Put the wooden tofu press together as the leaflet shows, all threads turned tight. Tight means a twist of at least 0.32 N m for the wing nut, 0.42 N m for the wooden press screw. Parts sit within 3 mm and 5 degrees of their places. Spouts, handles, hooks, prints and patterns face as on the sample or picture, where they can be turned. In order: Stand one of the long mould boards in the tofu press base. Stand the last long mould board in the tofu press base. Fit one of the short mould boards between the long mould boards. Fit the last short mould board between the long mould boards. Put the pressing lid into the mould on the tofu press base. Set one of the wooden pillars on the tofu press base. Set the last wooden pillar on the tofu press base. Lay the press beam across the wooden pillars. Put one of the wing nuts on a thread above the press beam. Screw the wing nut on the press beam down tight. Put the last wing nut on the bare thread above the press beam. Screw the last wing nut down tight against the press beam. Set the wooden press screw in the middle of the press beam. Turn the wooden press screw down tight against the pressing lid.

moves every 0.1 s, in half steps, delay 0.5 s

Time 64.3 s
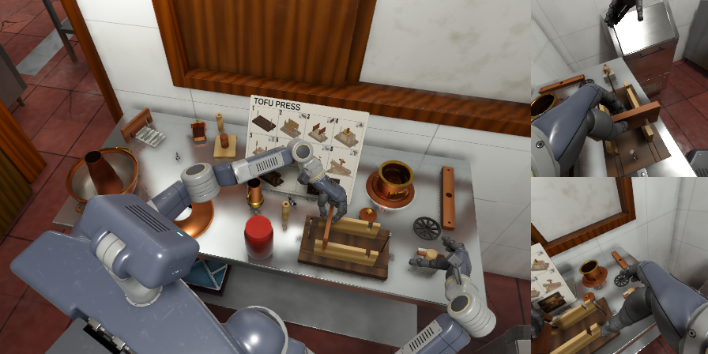C552 R603729367460564565585500553096t515488623i521606624m504606625r487607622l472604602e553744279 L544753407495591460402503520008t514465624i523442626m506441625r490457556l478458551e448718413

L497504498
L497508501
L497510498
L497512498
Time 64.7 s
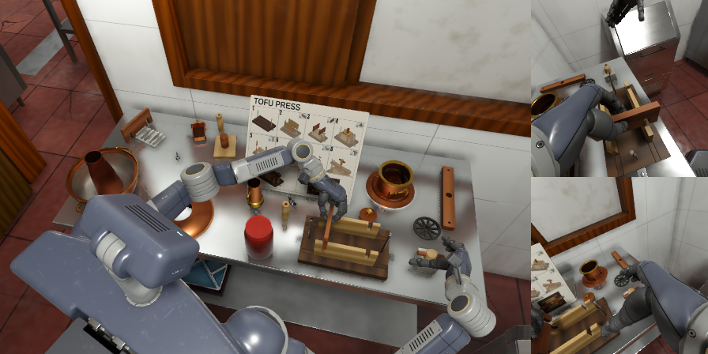C552 R603729367460564565585500553096t515488623i521606624m504606625r487607622l472604602e553744279 L544753407495592460402502518008t514465624i523442626m506441625r490457556l478458551e447717414

L496516500
L496520500
L497524498
L497524498
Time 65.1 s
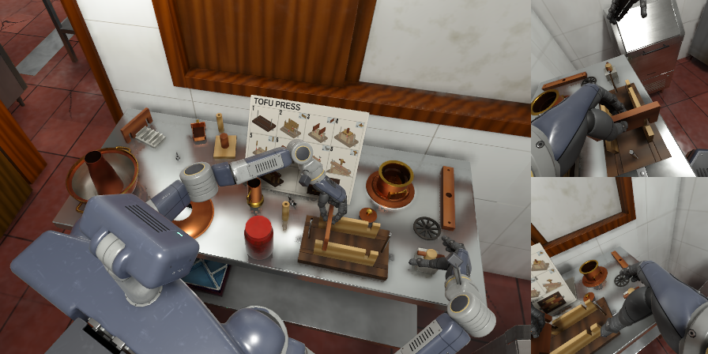C552 R603729367460564565585500553096t515488623i521606624m504606625r487607622l472604602e553744279 L544754407495592461401501516008t514465624i523442626m506441625r490457556l478458551e447718414

L497524498
L497522498
L497516498
L496508500
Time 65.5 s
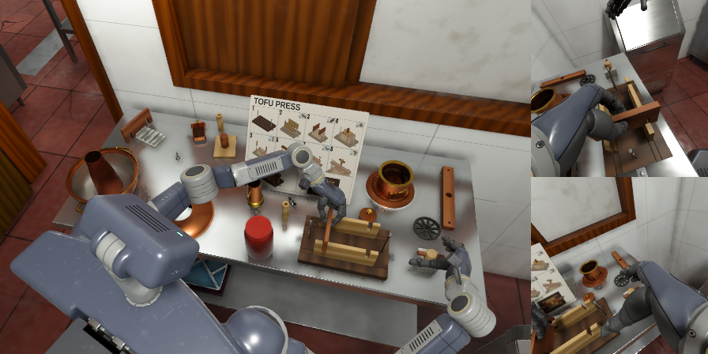C552 R603729367460564565585500553096t515488623i521606624m504606625r487607622l472604602e553744279 L544758407495592461401501516008t514465624i523442626m506441625r490457556l478458551e447720414

hold
hold
L497498498
hold
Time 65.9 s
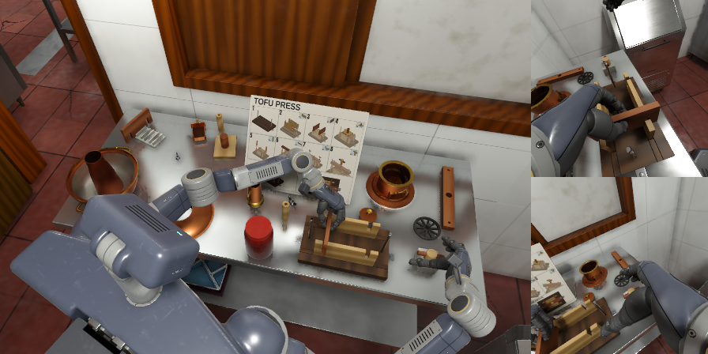C552 R603729367460564565585500553096t515488623i521606624m504606625r487607622l472604602e553744279 L544764407495592461401501516008t514465624i523442626m506441625r490457556l478458551e447723413

hold
L497510498
L497522498
L496528500
L496528500e505506496
L497526498
L496518500
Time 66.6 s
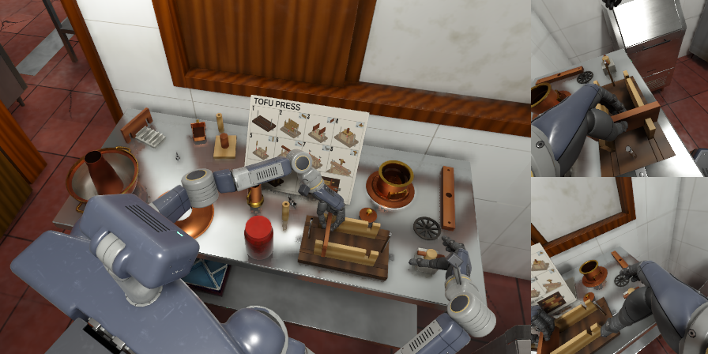C552 R603729367460564565585500553096t515488623i521606624m504606625r487607622l472604602e553744279 L544765407495592461401501516008t514465624i523442626m506441625r490457556l478458551e447723413

hold
L496500500
hold
hold
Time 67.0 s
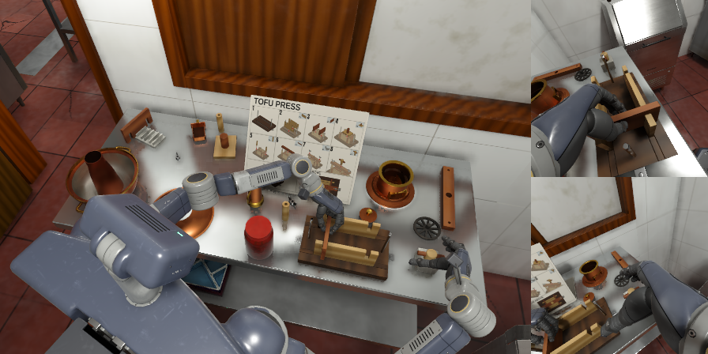C552 R603729367460564565585500553096t515488623i521606624m504606625r487607622l472604602e553744279 L544771407495592461401501516008t514465624i523442626m506441625r490457556l478458551e447726412

Lt501494499i499504499m500503499
Lt499500500i500501500m500501500
Lt500501500i500498500m500498500
Lt500502500i500497500m500497500
L497500498t500503500i500496500m500496500
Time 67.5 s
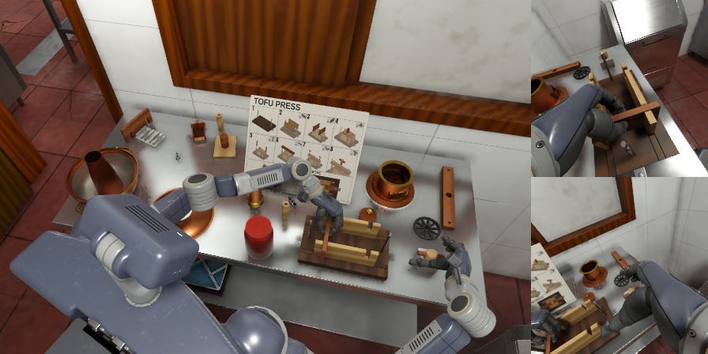C552 R603729367460564565585500553096t515488623i521606624m504606625r487607622l472604602e553744279 L544773407495592461401501516008t514465624i523442626m506441625r490457556l478458551e447727412

Lt500505500i500494500m500495500r500501502l500501501
Lt501504500i500496500m500497500r500502505l501502505
Lr500501503l500501503
Lr500502506l501502503
Ll501502503
Lr500501505
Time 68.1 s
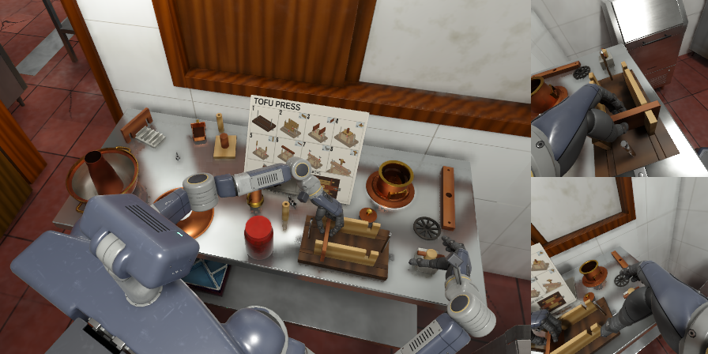C552 R603729367460564565585500553096t515488623i521606624m504606625r487607622l472604602e553744279 L544773407495592461401501516015t514468625i523438626m506437625r490457556l478458551e447727412

Lr500500502
L496492500r500500502l500500501
L496480500l500500501
L497470498
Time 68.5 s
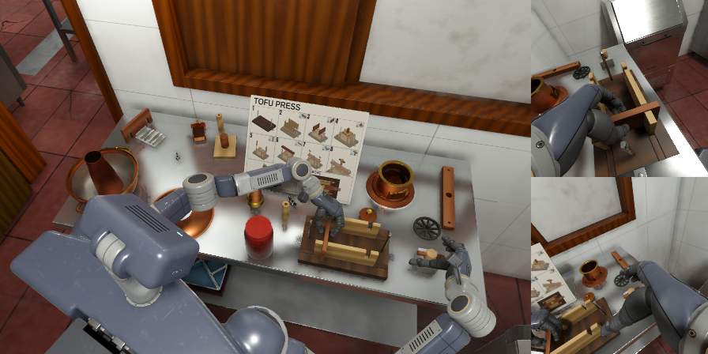C552 R603729367460564565585500553096t515488623i521606624m504606625r487607622l472604602e553744279 L544773407495592461401501516021t515471625i523435626m506435625r490459562l478461555e447727412

L497468498l500499501
L497476498
L497488498
hold
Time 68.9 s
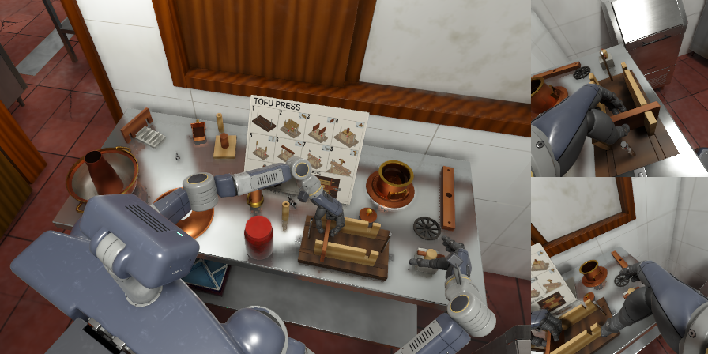C552 R603729367460564565585500553096t515488623i521606624m504606625r487607622l472604602e553744279 L544772407495592461401501516021t515471625i523435626m506435625r490460565l479462558e447726412

hold
hold
Rr500499500
Ri501500500m501500500r500480501l501492504
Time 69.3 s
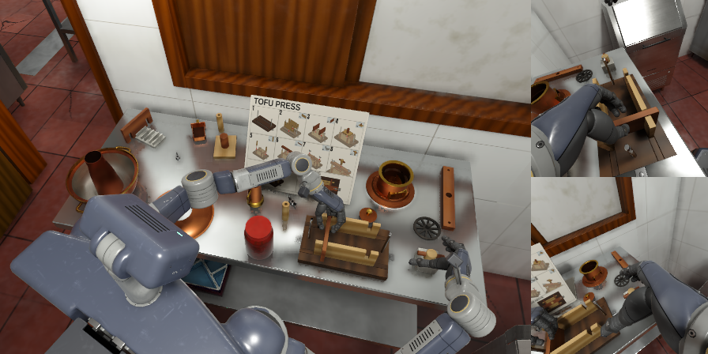C552 R603729367460564565585500553096t515488623i521606624m504606625r487607622l472604602e553744279 L544767407495592461401501516021t515471625i523435626m506435625r490460566l478461559e446724413

Ri502500500m502500500r501448487l503463506
Ri502500500r502438457l507439486
Rr502460447l506448460
Rl504475456
Rr501499488
Rr500500498
Rr500500498 L496494500
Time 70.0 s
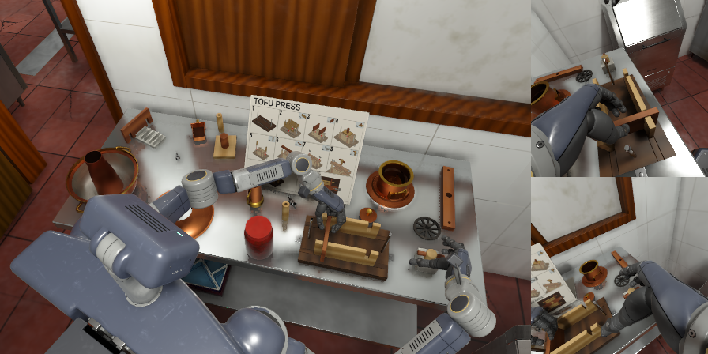C552 R603729367460564565585500553096t515488623i523605624m505606625r488566616l474578609e553744279 L544767407495592461401501516021t515471625i523435626m506435625r490460566l478461559e447724413

Rr500501497l501500498 L496484500
Rr500500498 L497468498
Rl500500498 L497444498
Rr500500499 L495422497
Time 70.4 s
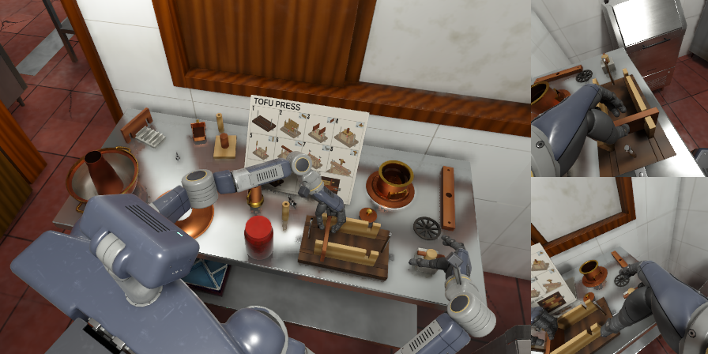C552 R603729367460564565585500553096t515488623i523606624m506606625r490540569l479538564e553744279 L544767407495592461401501516021t515471625i523435626m506435625r490460566l478461559e447724413

L497404498e508448502
Rl500501499 L497398498e512438500
L497402498
L497414498
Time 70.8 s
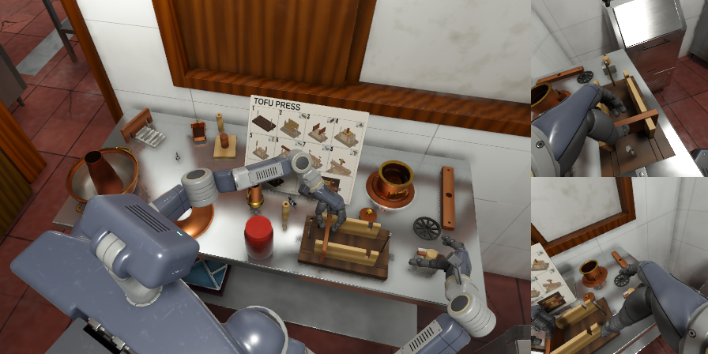C552 R603729367460564565585500553096t515488623i523606624m506606625r490540567l479538562e553744279 L544763407495592461401501516021t515471625i523435626m506435625r490460566l478461559e446723413

L497434498
L496458500
L496480500
hold
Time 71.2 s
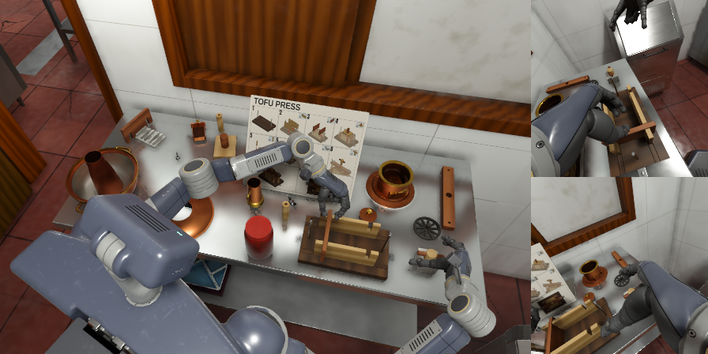C552 R603729367460564565585500553096t515488623i523606624m506606625r490540566l479539560e553744279 L544744407495592461401501516021t515471625i523435626m506435625r490460566l478461559e447712414

hold
hold
hold
L495500497
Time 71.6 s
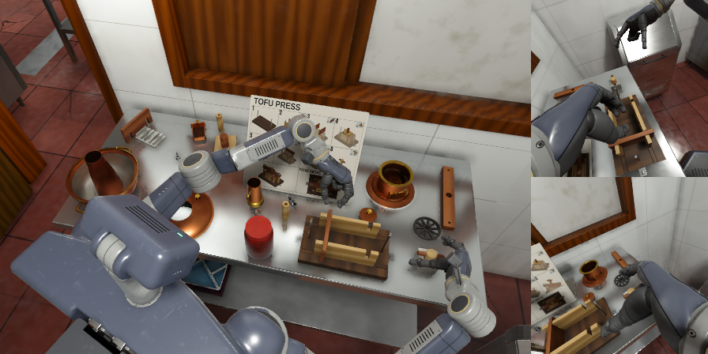C552 R603729366460564565585500553096t515488623i523606624m506606625r490540566l478539560e553744279 L544730407495592461401501516021t515471625i523435626m506435625r490460566l478461559e449704413

hold
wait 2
B500502501
B500507505
B500515510
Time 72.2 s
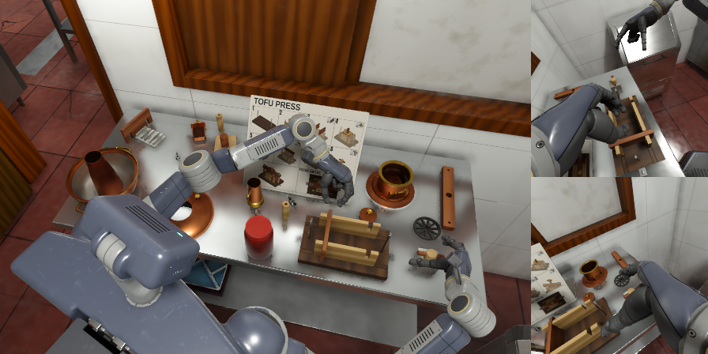C552 R603729367460564565585500553096t515488623i523606624m506606625r490540566l478539560e553744279 L544729407495592461401501516021t515471625i523435626m506435625r490460566l478461559e449704413

B500524516
B500532521
B499539526
R493496501500500500500 B499546530
B499552534
